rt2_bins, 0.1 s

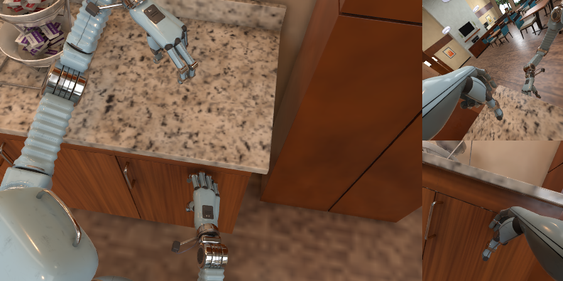R 499 112 752, -8 49 -87, 63 70 33, 72, tips 16 45 128, 25 133 128, 6 133 127, -11 134 122, -28 137 106. L 559 282 1153, -1 -1 -100, -26 97 -1, 70, tips 16 -45 128, 26 -132 127, 7 -132 127, -9 -63 71, -21 -60 63. Camera 263 -251 1841, 32 39 -86, 81 -59 4

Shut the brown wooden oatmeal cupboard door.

0 129 129 128 129 128 128 85 128 128 128 128 128 128 128 128 128 128 128 128 128 128 128 128 127 128 128 128 128 88 128 128 128 128 128 128 128 128 128 128 128 128 128 128 128
